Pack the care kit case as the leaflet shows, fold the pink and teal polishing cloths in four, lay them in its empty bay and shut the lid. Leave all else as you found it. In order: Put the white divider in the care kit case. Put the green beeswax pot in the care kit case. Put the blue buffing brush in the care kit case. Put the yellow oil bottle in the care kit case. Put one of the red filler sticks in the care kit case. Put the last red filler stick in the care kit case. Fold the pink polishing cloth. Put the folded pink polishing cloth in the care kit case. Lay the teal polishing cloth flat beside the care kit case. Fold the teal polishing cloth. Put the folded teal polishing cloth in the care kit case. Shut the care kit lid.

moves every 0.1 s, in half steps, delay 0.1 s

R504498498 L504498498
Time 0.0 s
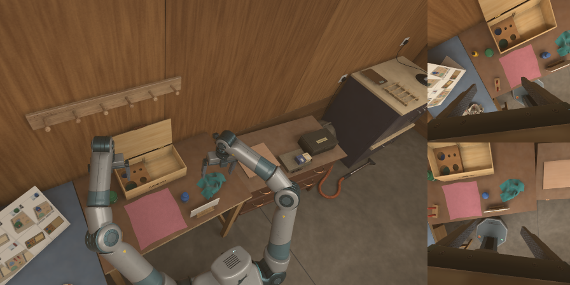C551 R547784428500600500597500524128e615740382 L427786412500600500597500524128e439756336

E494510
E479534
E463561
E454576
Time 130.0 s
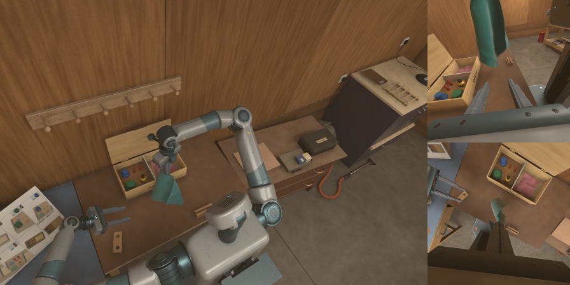C551 R487781425500600500564500577003e564716461 L440836395576547545551500414054e396787281

hold
hold
hold
hold
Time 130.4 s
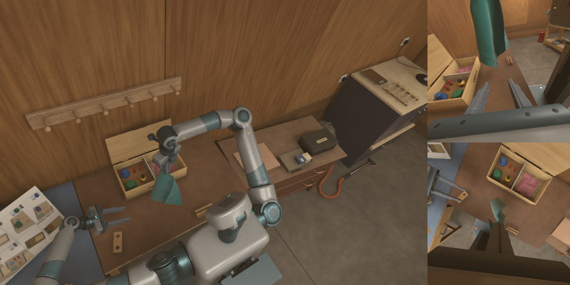C551 R487781425500600500564500577003e564716461 L440836395576547545551500414054e396787281

hold
hold
hold
hold
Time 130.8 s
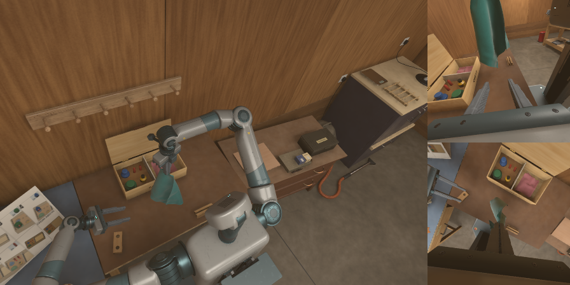C551 R487781425500600500564500577003e564716461 L440836395576547545551500414054e396787281

hold
L514496501500502500500
L526492506500504500500
L552486512500510500500
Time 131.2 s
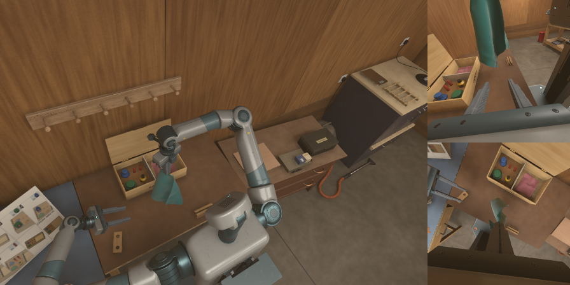C551 R487781425500600500564500577003e564716461 L441836395577546545551499414054e396787281

L574480519500514500500
L598476526502518501500
L613474530500520503500e489528574
L618472532500522503500
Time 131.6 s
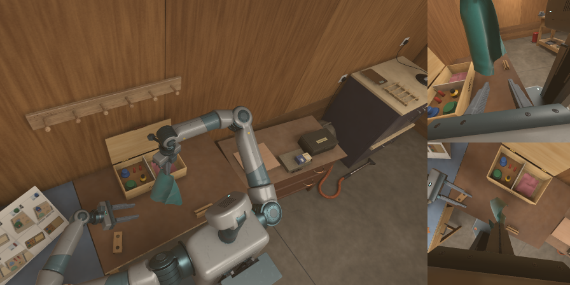C551 R487781425500600500564500577003e564716461 L454833399580547538543500410054e395791287

L620472530499522502500
L615476529500518500500
L608482526500516500500
L596492524
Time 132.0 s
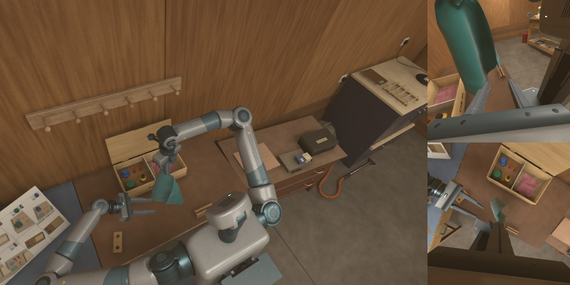C551 R487781425500600500564500577003e564716461 L474829404583547528532500405054e394796302

L585498523500506500500e504522568
L574504519e506520556
L567506519e505518551
L555508514e506518541
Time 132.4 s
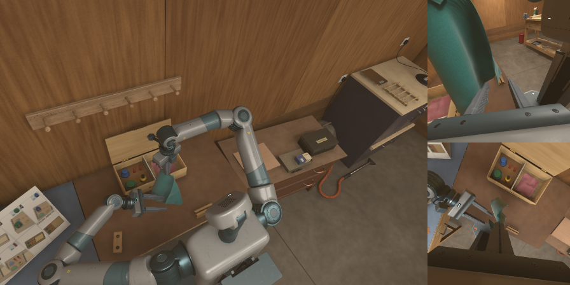C551 R487781425500600500564500577003e564716460 L488829408584547525528500404054e394800314

L542506511e505512532
L526504506
hold
hold
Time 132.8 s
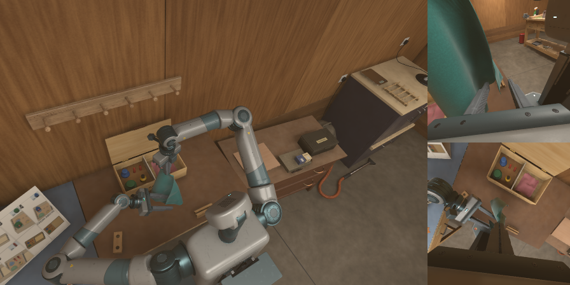C551 R487781425500600500564500577003e564716460 L494830410584547525528500404054e395803320

L504498498
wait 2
L503498500500500500460
L503498500500500500460
L503498500500500500460
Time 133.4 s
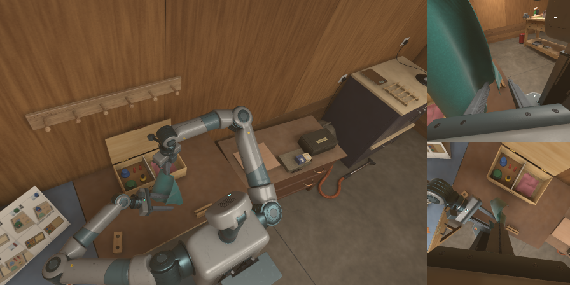C551 R487781425500600500564500577003e564716460 L494830410585547525528500404049e395803320

L503498500502500501482
hold
hold
L501498498500500500500
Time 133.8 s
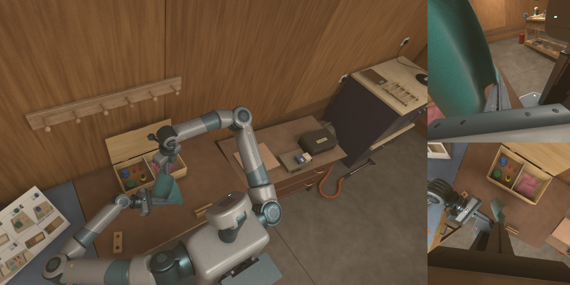C551 R487781425500600500564500577003e564716460 L494830410584547525528500404002e395803320

hold
hold
L504500498
hold
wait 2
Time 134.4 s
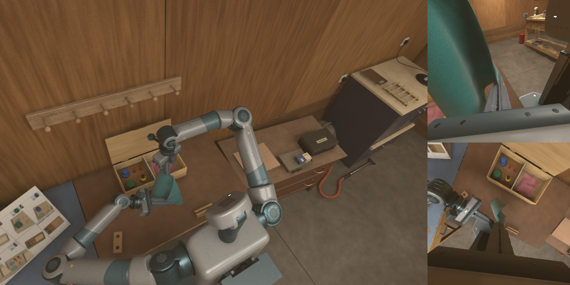C551 R487781425500600500564500577003e564716460 L494830410584547525528500404002e395803320

hold
L503498500
hold
R504498498500502500500 L501498498
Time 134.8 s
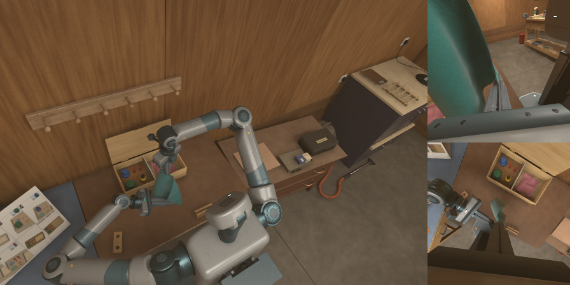C551 R487781425500600500564500577003e564716460 L494830410585547525528500404002e395803320

R505500497498508499500 L498498496499500502500
R509502492497520497500 L490498490495500503500
R516508487492536494500e503494497 L481496479491500505500
R521510481489552491500 L468496469485500509500
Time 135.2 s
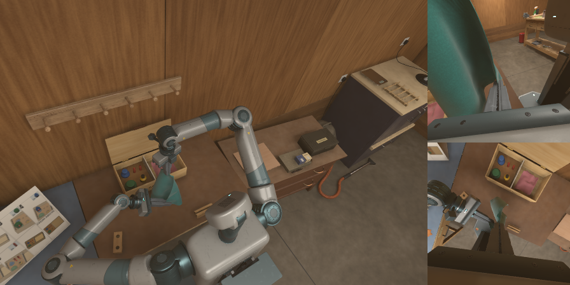C551 R487781424501600499569500572003e564716460 L493830409584548524528499404002e395802319

R525514476486566489500 L456494459480498509500
R526516475484576487500 L447494451476500511500
R527516473484580487500e517494504 L439494445473500514500
R529516474484580487500e522492505 L436494443472500516500
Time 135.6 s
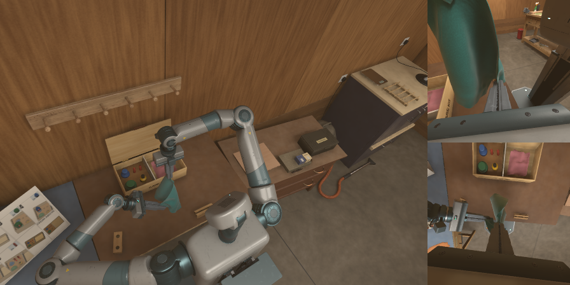C551 R491784420506599489592499540003e565714460 L485829402581555519529489405002e393797314

R527516473484580487500e526490503 L436492440469500519500
R526516472484580487500 L439492435468500520500
R524516473483582486500 L449490436464504528500
R524514473483582486500 L462490436463506532500
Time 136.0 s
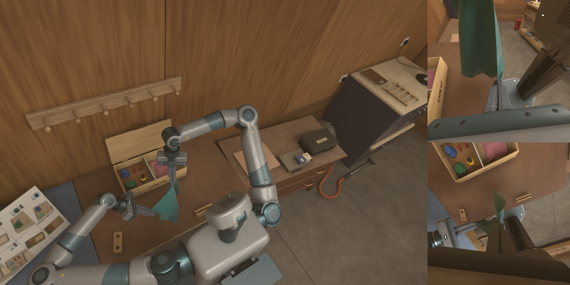C551 R495787416505597478600493494003e570712460 L474828392574566508532476408002e392790308

R523514475483580486500e537488505 L481488441464510538500
R523516475484580487500 L495486447466512542500
R523516475484580487500 L503486448467512543500
R523520472484580487500 L505484450469514544500e501462594
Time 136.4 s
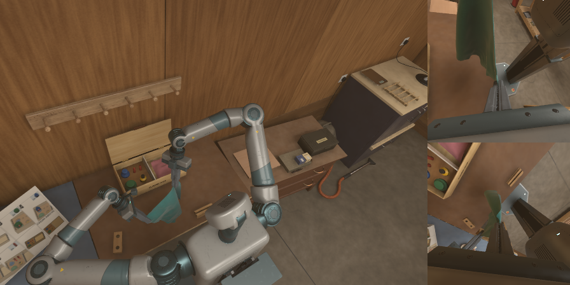C551 R498790412500594467585483450003e577710461 L470827382558581490534465413002e390783313

R528528469480578489500 L506484451467514543500e506460603
R536542462475570493500 L505482453467514543500
R548560454472552500500 L505480453467512543500
R556574447468534508500e562552541 L505480453469512542500
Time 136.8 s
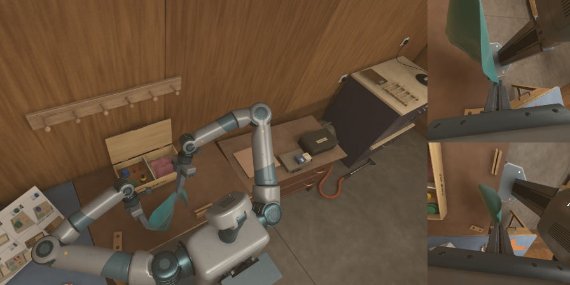C551 R503796406489590458554470421003e585708462 L470824373535589470537458417002e391777329

R560582443467522512500 L505480455470512540500
R558584444467516515500e539552532 L504480460473512537500e527464594
R557580446470512514500e549590548 L505482465478510531500e527454578
R551570454474510513500 L503486471483508525500e520448558
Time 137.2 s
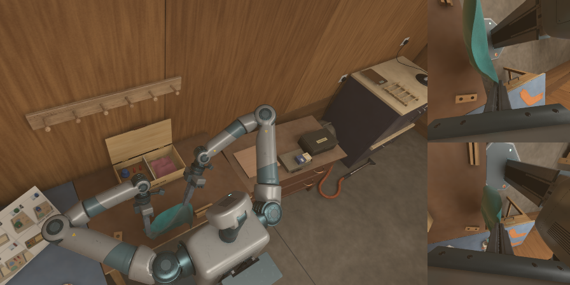C551 R512810397477580444546458421003e595717468 L471821366511588453542453422002e395771346

R539552462481508510500 L504490480487504516500
R525532476488506506500 L502492488492502509500
R511516486
L499498494
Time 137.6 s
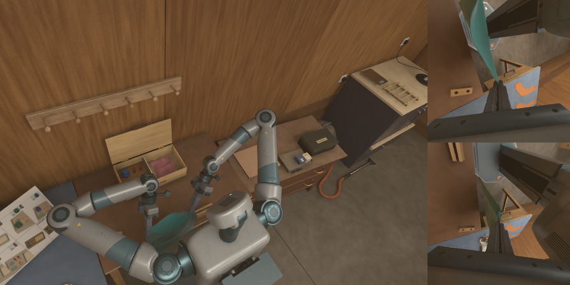C551 R519819391469571437545452424003e601730474 L471819363501585447544452424002e398764355

R501500496500500500500
hold
R503498500
hold
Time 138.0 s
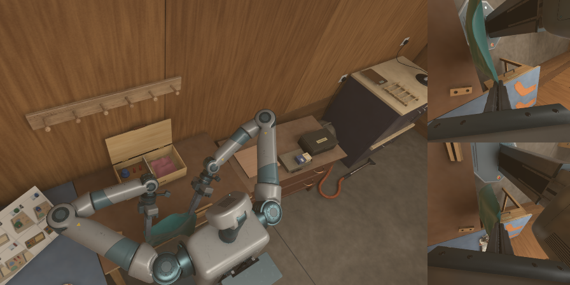C551 R519819391469571437545452424003e601731474 L471819363501585447544452424002e398764355

hold
hold
hold
hold
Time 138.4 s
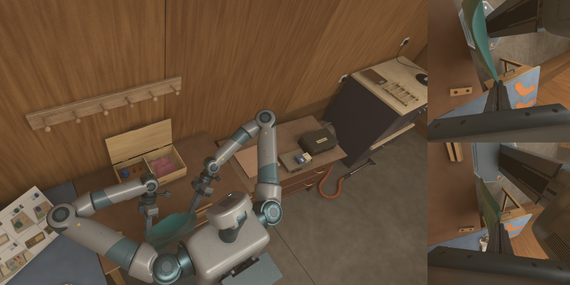C551 R519819391469571437545452424003e602731475 L471819363501585447544452424002e398764355

hold
hold
R503512497 L503512497
R503530497 L503528497
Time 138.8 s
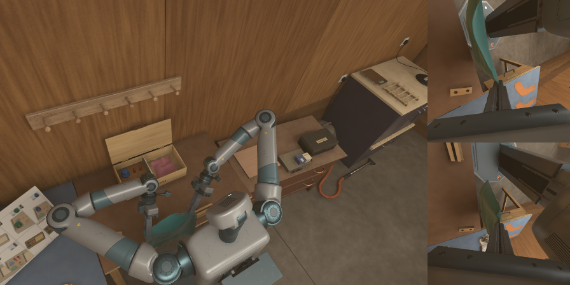C551 R519819391469571437545452424003e602731475 L471820363501585447544452424002e398764355

R503558497 L503556497
R501580498 L501580498
R497598507504504498500 L495598506502500501500
R488604521508508496500 L488604518505500504500
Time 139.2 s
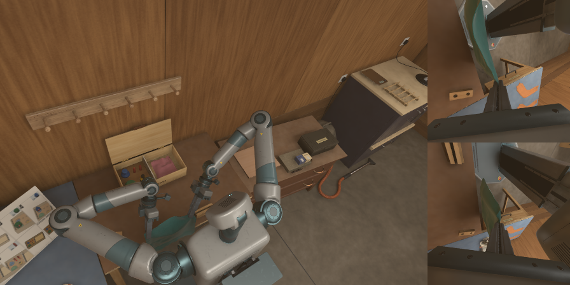C551 R519830391469571437545452425003e598735476 L471830363501585447544452425002e398770355

R475600544516514490500 L474596541512500507500
R460590565523520485500 L462588562518500510500
R450578583528524481500 L452578582521500512500
R445570592531526481500 L446570588521500512500
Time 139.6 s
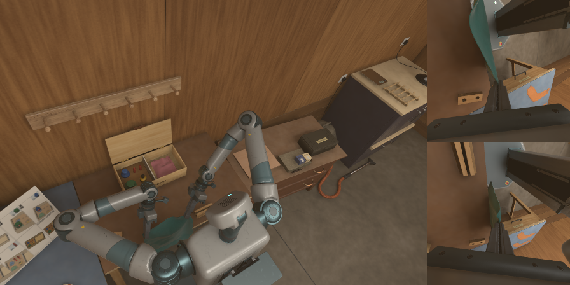C551 R514847399469578445535456417003e583735475 L467846371498588452546458422002e398780355

R451558586530524483500e392456448 L450558583521500512500e505512509
R457548576525522485500e423482465 L458546574520500511500
R461542567523520488500e444502480 L464540566518502510500
R460546571523520488500e447516486 L462542572518502510500
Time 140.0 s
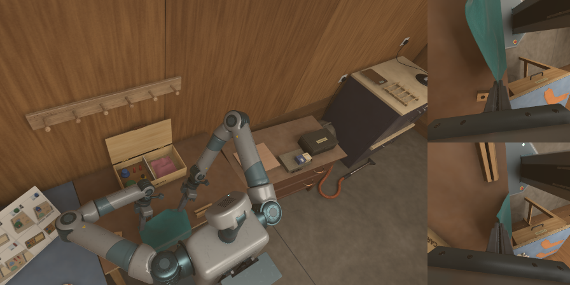C551 R505857413471588463520467408003e565727467 L458857384493592461549470418002e399783356

R454554581525524485500e456538497 L454552581518500512500
R447560594531526481500e467566512 L445560592521500512500
R444562601532528480500e478584521 L443562598523500513500
R442562603534528481500e480596522 L444562601524500515500
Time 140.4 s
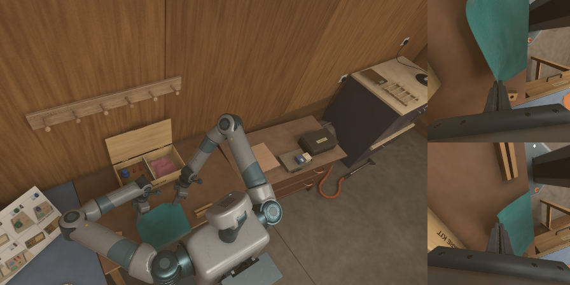C551 R497867427477595480504480402003e557732466 L450866398487595471550481415002e401786358

R445562602532530482500e473608517 L445562599524500515500
R450558593532530482500e474604513 L447558594524500515500
R455552584530530486500e472600506 L451554586523500513500
R465542565527526489500e468588498 L462544569521500512500
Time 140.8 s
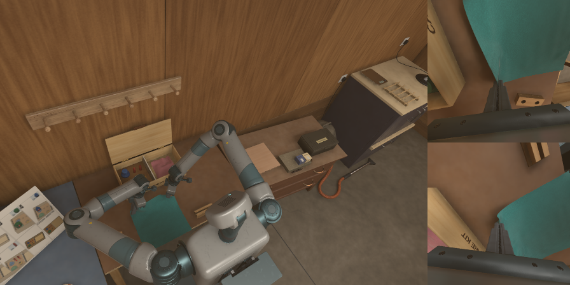C551 R487877444486599501486499401003e553749469 L440877415479596483551496414002e403790361

R476530545523522493500e474562494 L471532551518502510500
R487516526517514498500e479540494 L486518530
L494508513
hold
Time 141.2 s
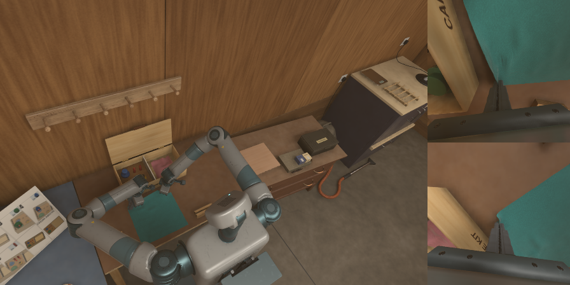C551 R483883452491599514475512404003e549761468 L435883424474596492550506414002e405792363

L502498501502500501500
L503498500
hold
R504500498500500500526 L503498500500500500526
